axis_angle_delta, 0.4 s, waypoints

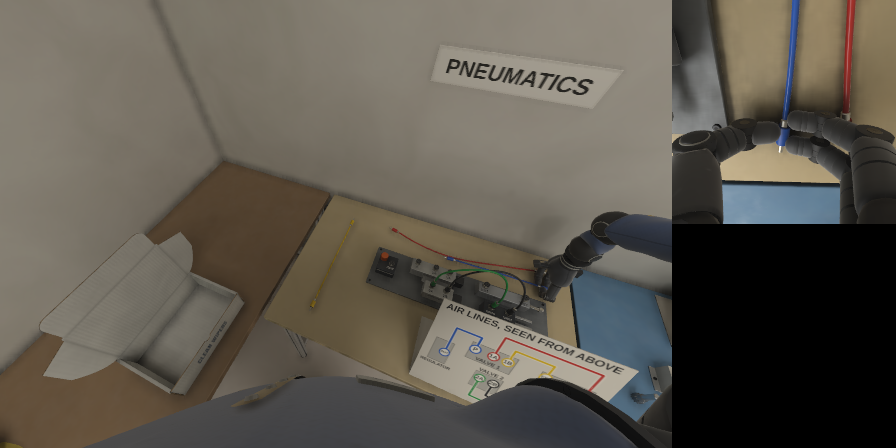R 538 -759 3, -3 -10 -99, 92 -39 1, 5, tips 0 -15 157, 15 13 158, -15 12 159. Base. Camera 129 -10 923, 60 2 -80, 2 -100 -1

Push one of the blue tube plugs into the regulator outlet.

position: -0.1 0.0 1.6; rotation: -0.77 0.50 0.40 0.1; gripper: 0.0; thumb: 0.0 1.2 -0.6; index: 0.0 -0.9 -0.3; middle: 0.0 -1.0 -0.5
